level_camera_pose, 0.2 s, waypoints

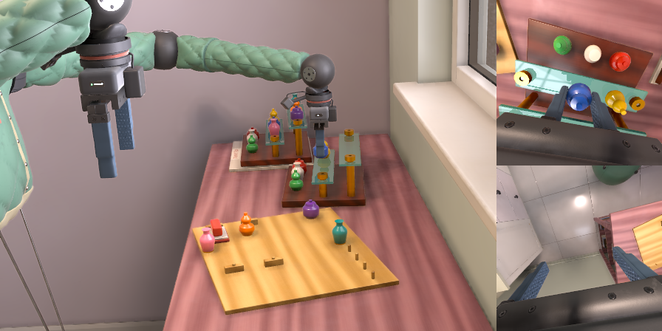R -194 283 945, 0 100 0, 4 0 100, 110. L 149 588 1879, -1 100 0, 10 0 99, 38. Base. Camera 1463, -2 31 95, 100 7 0
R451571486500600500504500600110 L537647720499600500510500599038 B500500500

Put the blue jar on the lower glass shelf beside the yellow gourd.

L539652722500600500510500599034
